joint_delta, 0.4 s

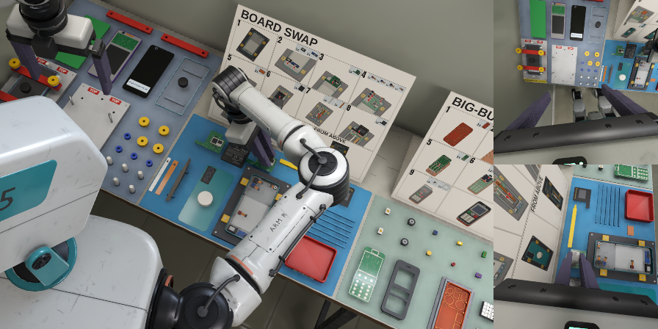R joints 93 33 -108 83 -96 97 -26, 497 -292 883, -11 -42 -90, -97 24 1, 18. L joints 131 25 -103 88 127 -97 61, 428 105 1168, 0 0 -100, 0 -100 0, 128. Torso joints 365. Base. Camera -85 -278 2031, 43 2 -90, 20 -98 7

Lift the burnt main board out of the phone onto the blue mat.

R488501497498491484502483
